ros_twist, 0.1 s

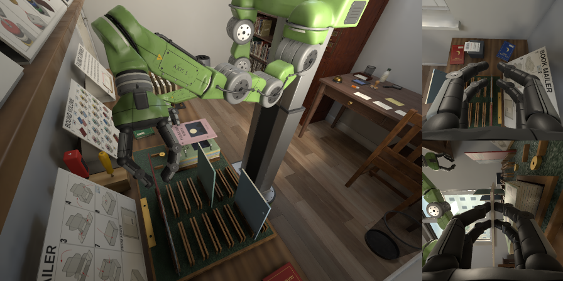R 490 -25 123, 0 100 0, 0 0 -100, 0, tips 19 -7 146, 18 7 146, -18 7 146, -18 -7 146. L 645 485 414, 1 67 -74, 100 -1 0, 14, tips 18 15 147, 18 -15 147, -18 -15 146, -18 15 147. Base. Camera 655 717 695, -33 -67 -66, -91 40 5

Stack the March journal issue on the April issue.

right_twist: {linear: {x: -0.001, y: 0.009, z: 0.000}, angular: {x: 0.00, y: 0.00, z: 0.00}}
right_gripper: {position: 0.000}
right_thumb: {thumb_x: 0.000, thumb_y: 0.000, thumb_z: 0.000}
right_index: {index_x: 0.000, index_y: 0.000, index_z: 0.000}
right_middle: {middle_x: 0.000, middle_y: 0.000, middle_z: 0.000}
right_ring: {ring_x: 0.000, ring_y: 0.000, ring_z: 0.000}
left_twist: {linear: {x: 0.000, y: 0.000, z: 0.000}, angular: {x: 0.00, y: 0.00, z: 0.00}}
left_gripper: {position: 0.014}
left_thumb: {thumb_x: 0.000, thumb_y: 0.000, thumb_z: 0.000}
left_index: {index_x: 0.000, index_y: 0.000, index_z: 0.000}
left_middle: {middle_x: 0.000, middle_y: 0.000, middle_z: 0.000}
left_ring: {ring_x: 0.000, ring_y: 0.000, ring_z: 0.000}
cmd_vel: {linear: {x: 0.000, y: 0.000}, angular: {z: 0.00}}
